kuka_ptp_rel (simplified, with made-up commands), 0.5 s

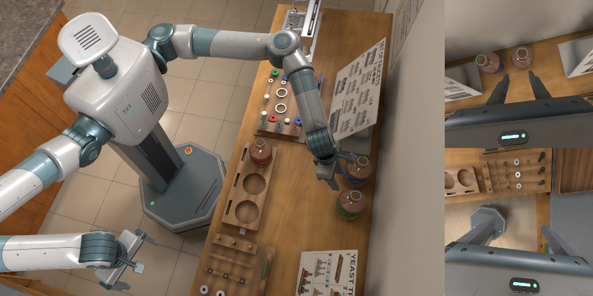R joints -9 123 12 123 118 -74 36, 427 -431 383, 0 0 -100, 0 -100 0, 128. L joints 93 22 -101 72 -103 72 -115, 813 149 218, 34 6 -94, 18 -98 0, 54. Torso joints 739. Base. Camera 819 -334 1345, -34 31 -89, 84 52 -14

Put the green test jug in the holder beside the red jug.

R: PTP_REL {A1 0.10, A2 0.05, A3 0.02, A4 0.15, A5 0.03, A6 0.01, A7 0.14}
L: PTP_REL {A1 -2.68, A2 -6.55, A3 1.24, A4 -16.65, A5 1.85, A6 -3.00, A7 -10.72}
